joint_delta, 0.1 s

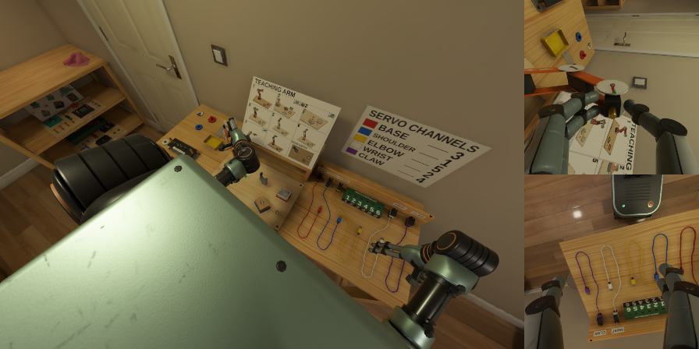R joints 5 0 107 0 -112 -90, 433 -237 221, 0 0 -100, 0 100 0, 126, tips 0 -75 146, 12 74 147, -12 74 147. L joints -15 20 110 -54 -70 -98, 447 519 316, 46 85 -25, 9 24 97, 33, tips 0 26 145, 12 -25 146, -12 -23 146. Torso joints 945. Base. Camera 104 47 879, 38 34 -86, 66 -75 0

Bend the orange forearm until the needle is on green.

R500500499500500500500m500500500 L497477522494491479510t500504500i500495500m500495500 B500500500
